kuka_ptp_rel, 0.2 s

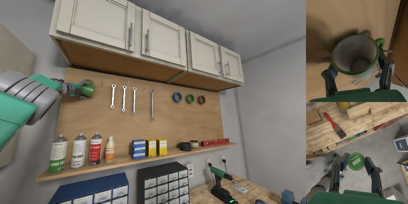R joints 147 5 24 113 131 22 -137, 524 -144 281, 36 10 -93, 26 -97 0, 41. L joints 150 16 -72 50 -58 47 163, 557 764 875, 93 28 24, -10 -44 89, 94. Torso joints 490. Base. Head 25 -10. Camera 120 40 668, 89 42 17, 42 -91 0

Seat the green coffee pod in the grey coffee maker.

R: GRIP(31.6)
L: PTP_REL {A1 -0.08, A2 0.04, A3 0.08, A4 -0.05, A5 0.32, A6 0.08, A7 -0.70}
L: GRIP(94.0)
